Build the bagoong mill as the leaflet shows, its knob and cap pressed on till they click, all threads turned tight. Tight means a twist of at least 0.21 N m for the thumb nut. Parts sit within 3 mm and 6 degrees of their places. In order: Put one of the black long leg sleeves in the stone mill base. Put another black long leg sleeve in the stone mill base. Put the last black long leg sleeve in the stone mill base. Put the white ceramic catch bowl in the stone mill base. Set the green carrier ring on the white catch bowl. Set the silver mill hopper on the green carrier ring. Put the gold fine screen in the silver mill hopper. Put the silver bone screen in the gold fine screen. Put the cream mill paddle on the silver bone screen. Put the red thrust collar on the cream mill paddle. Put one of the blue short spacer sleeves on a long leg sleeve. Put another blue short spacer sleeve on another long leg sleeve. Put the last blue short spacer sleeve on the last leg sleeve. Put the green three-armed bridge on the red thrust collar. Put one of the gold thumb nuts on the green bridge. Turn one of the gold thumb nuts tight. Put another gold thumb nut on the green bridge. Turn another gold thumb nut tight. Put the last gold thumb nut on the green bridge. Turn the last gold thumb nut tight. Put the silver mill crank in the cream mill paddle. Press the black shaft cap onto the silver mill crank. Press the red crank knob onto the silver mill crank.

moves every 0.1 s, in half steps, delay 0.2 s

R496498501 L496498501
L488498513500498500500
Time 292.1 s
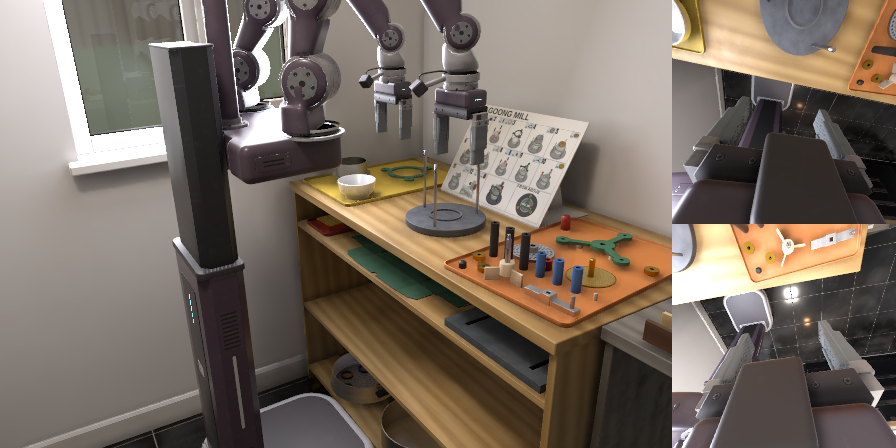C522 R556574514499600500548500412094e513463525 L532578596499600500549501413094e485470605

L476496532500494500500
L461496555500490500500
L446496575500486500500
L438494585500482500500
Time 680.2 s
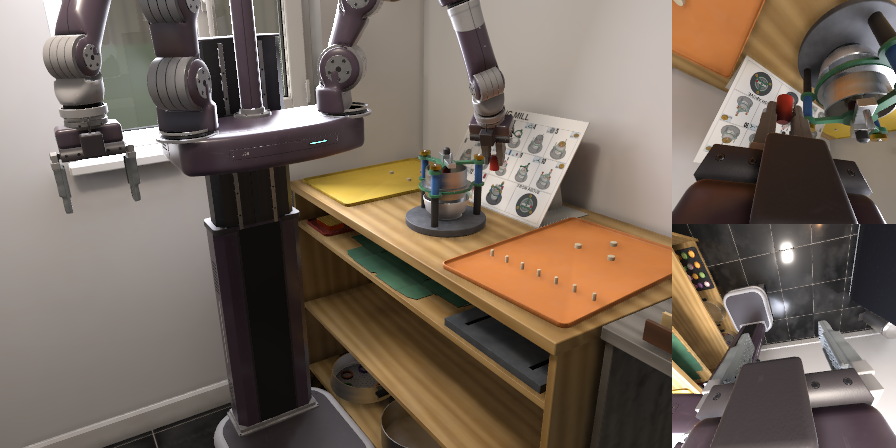C522 R401574466500600501412500453094e412465510 L587593591522588541413499548023e548481572

L417460503
L431468504
L454478504
L472486502
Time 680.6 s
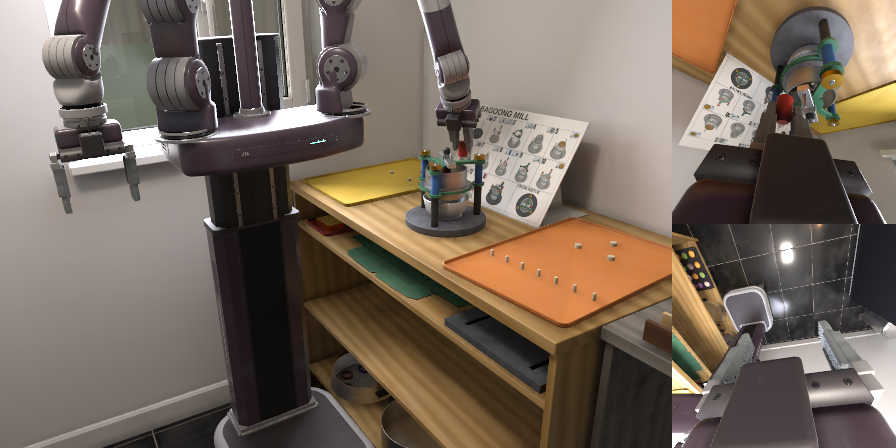C522 R400574466500600501412500453094e412465510 L572585591522588542412499547023e533471573

hold
L496498501
hold
hold
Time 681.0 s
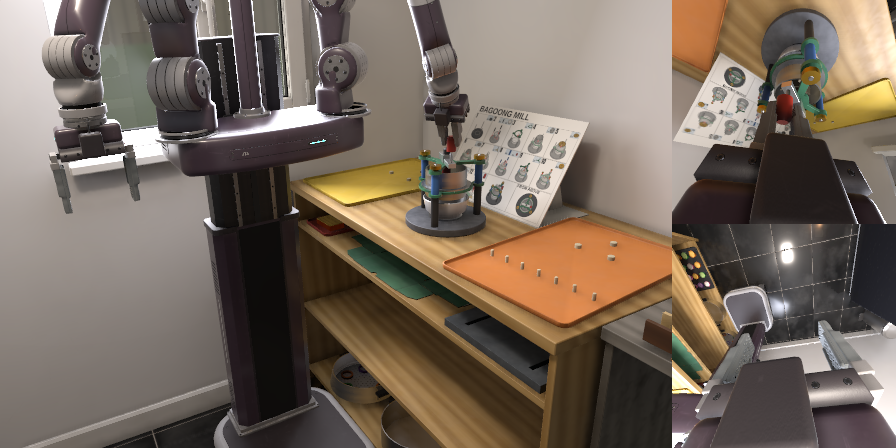C522 R401574466500600501412500453094e412465510 L568584591521588542412499547023e530469574

hold
hold
L502500502
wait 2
L500500500
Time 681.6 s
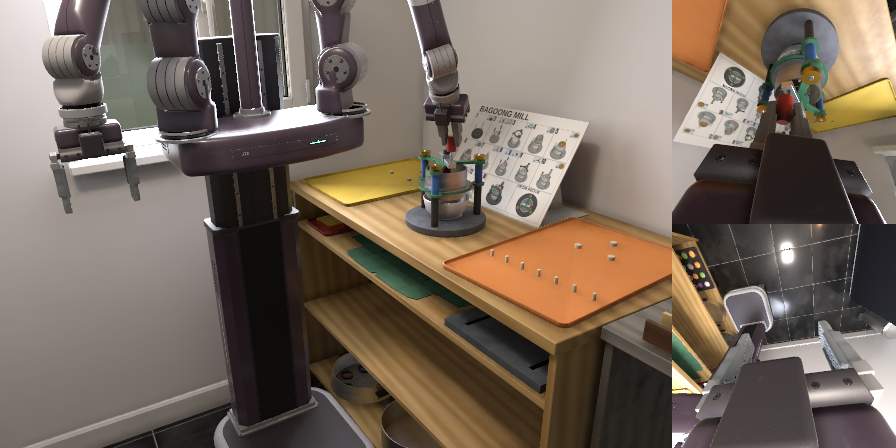C522 R401574466500600501412500453094e412465510 L568584591521588542412499547023e530469574

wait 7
L501502514
L504508528
L504510530
L503508524
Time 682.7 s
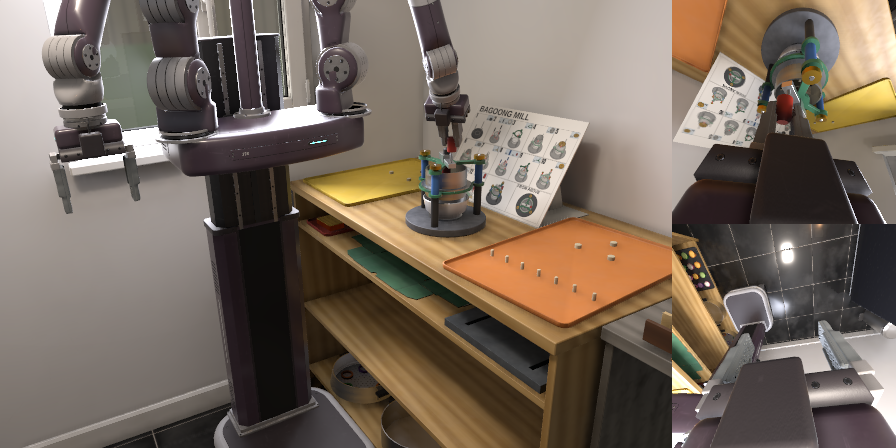C522 R401574466500600501412501453094e412465510 L568584593521588542412499547023e531470575

L501510514
L499512506
L498512500
L500508500
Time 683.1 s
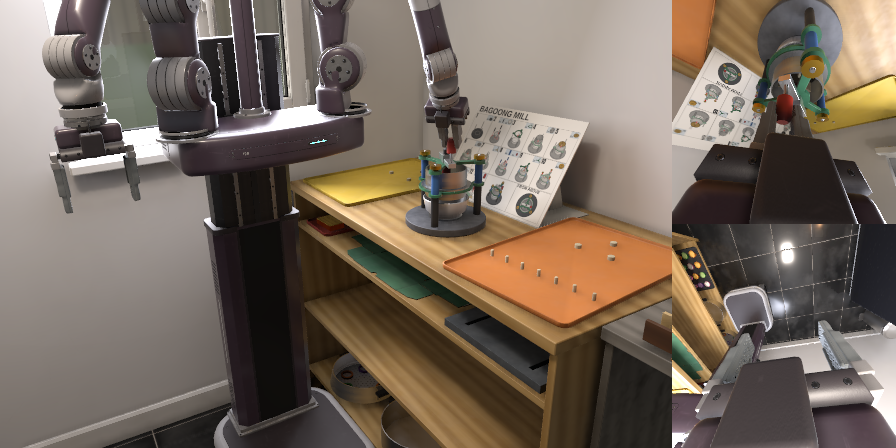C522 R401574466500600501412500453094e412465510 L569587598521588542412499547023e532472577

L500504500
hold
hold
hold
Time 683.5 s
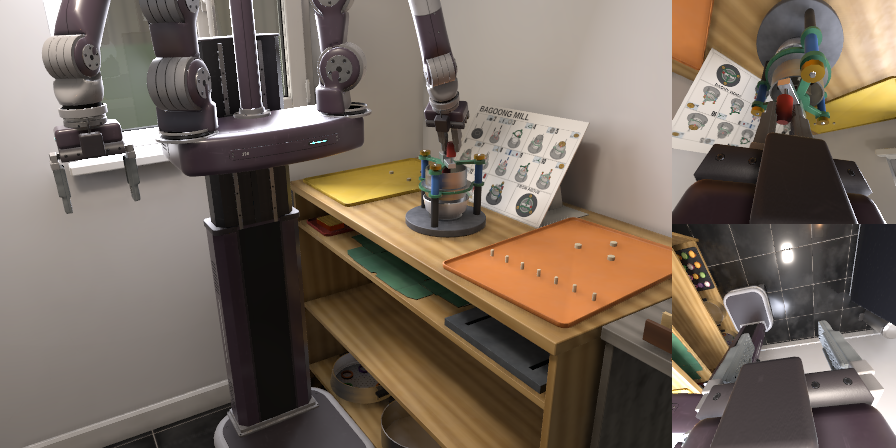C522 R401574466500600501412500453094e412465510 L569589598521588542412499547023e533473576

L498508500
L498518500
L500520500
L500518502
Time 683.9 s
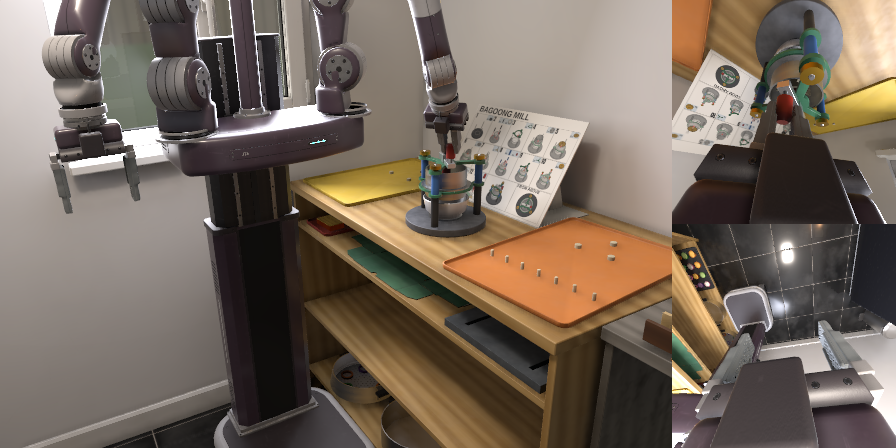C522 R400574466500600501412500453094e412465510 L569591598521588542412499547023e534475576

L500516502
L498516502
L499520506
L501522506
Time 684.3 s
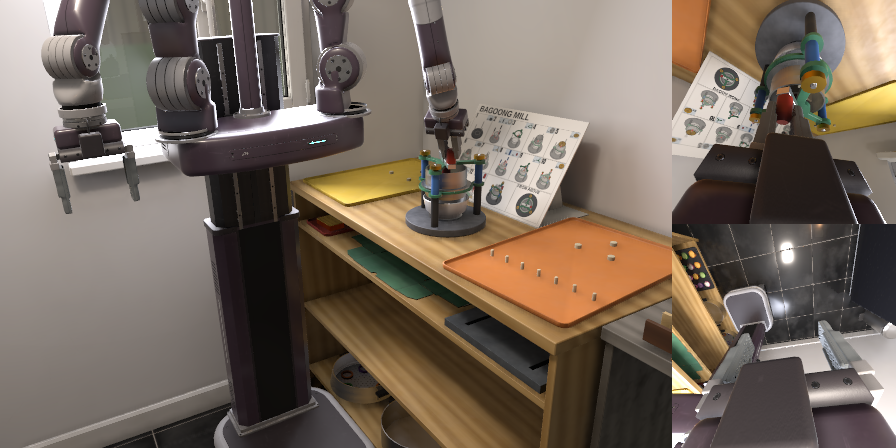C522 R400574466500600501412501453094e412465510 L569593597522588543412499547023e535478576

L500524508
hold
hold
hold
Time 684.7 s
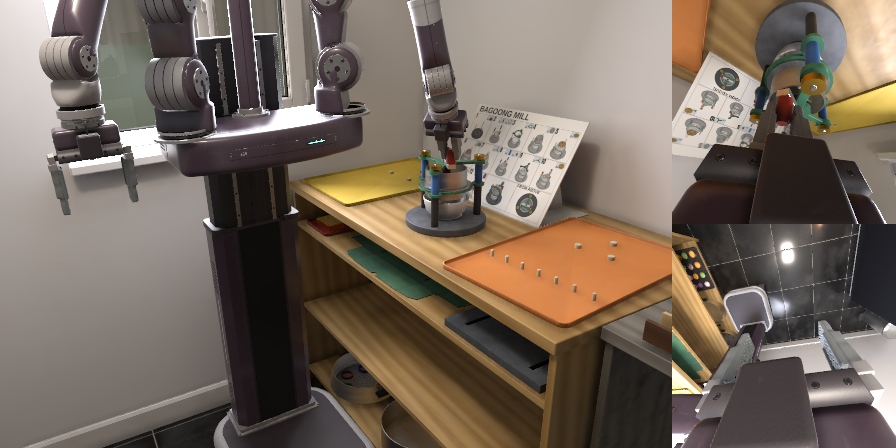C522 R400574466500600501412501453094e412465510 L569594597522588543412499547024e536479576

hold
L499506504
L498500502
L498494502
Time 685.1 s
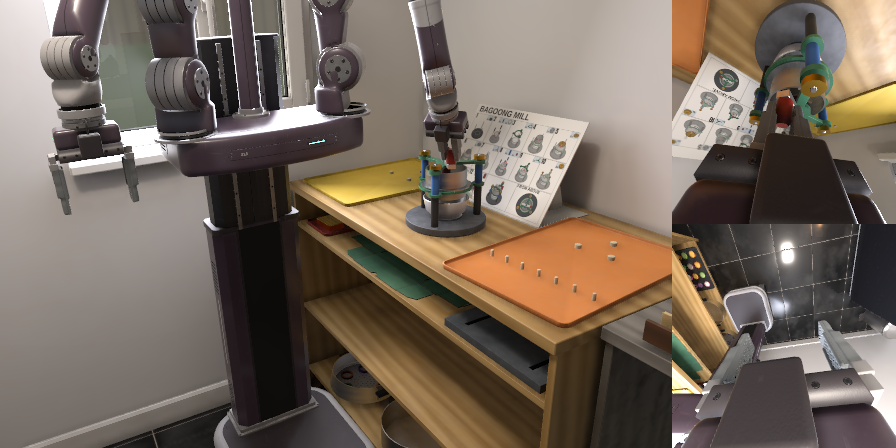C522 R400574466500600501412501453094e412465510 L569594598522588542412499547023e535478576

L498490500500500500500
hold
hold
hold
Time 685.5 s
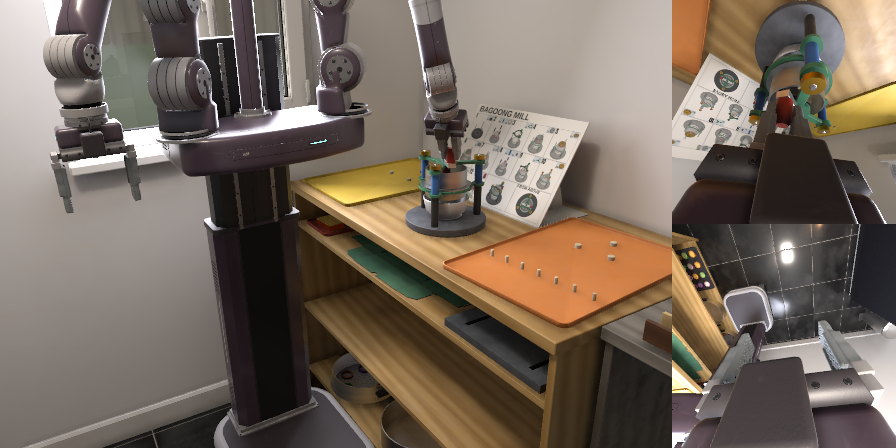C522 R401574466500600501412500453094e413465511 L569594598521589541412499547023e535477576

hold
L498496500502500500512
hold
L498496498
hold
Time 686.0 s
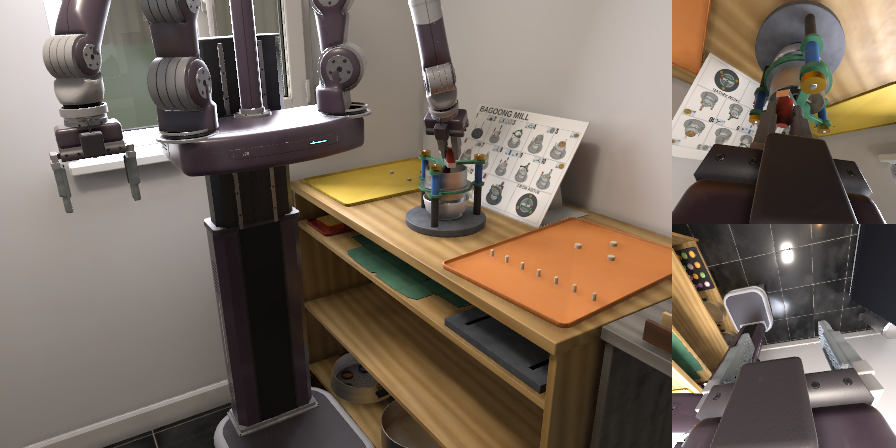C522 R401574466500600501412500453094e412465510 L569593598522588541412499547035e534477576

hold
hold
hold
L494478491
L486454483
